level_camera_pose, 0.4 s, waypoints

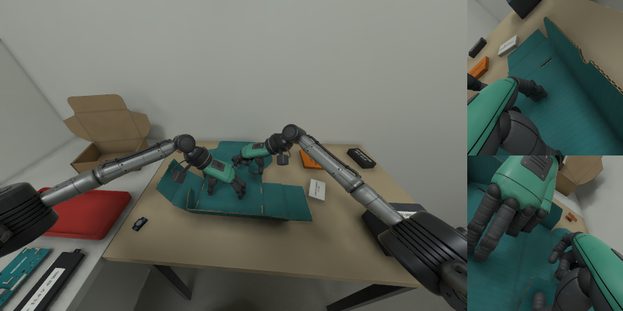R 39 419 422, -17 98 5, -94 -17 30, 29, tips 17 16 107, 16 77 107, 6 44 74, -10 40 66, -21 39 60. L -39 436 331, 2 100 1, -99 1 12, 92, tips 16 5 125, 24 -100 125, 6 -103 125, -10 -40 66, -21 -39 60. Base. Head 7 29. Camera 452, -1 63 78, 100 2 0
R510605355483598505406483530029t500500500i500500500m500500500r500500500l500500500 L490609333502600501401501512092t500500500i500500500m500500500r500500500l500500500 B500500500 E500500

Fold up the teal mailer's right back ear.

R506610356483598505406482530028t498501499 L490612333498600500401498512060t500476501i499513502m500512501r500500497l501500497
